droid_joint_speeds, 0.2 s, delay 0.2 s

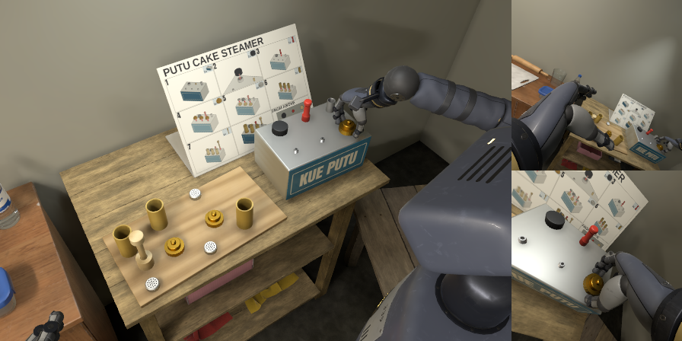R joints 126 106 -118 127 61 -76 46, 404 -476 140, -1 -1 -100, 92 -40 -1, 48, tips 16 15 124, 24 77 125, 6 78 125, -10 41 64, -22 39 58. L joints 28 42 49 133 100 -96 73, 349 292 401, 22 -92 -32, -97 -18 -16, 96, tips 15 12 123, 21 -106 124, 4 -106 125, -13 -107 122, -28 -104 102. Torso joints 623. Camera 133 315 859, 38 -54 -75, -80 -59 2

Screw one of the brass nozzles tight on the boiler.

[-0.09, -0.15, 0.06, -0.70, 1.51, 0.12, -2.56, 0.50, 0.000, 0.000, 0.000, 0.000, 0.000, 0.000, 0.000, 0.000, 0.000, 0.000, -0.005, 0.001, 0.000, 0.000, 0.000, 0.00, 0.00, -0.01, 0.00, 0.00, 0.00, 0.00, 0.00, 0.000, 0.000, 0.000, 0.000, 0.000, 0.000, 0.000, 0.000, 0.000, 0.000, 0.000, 0.000, 0.000, 0.000, 0.000, -0.001]
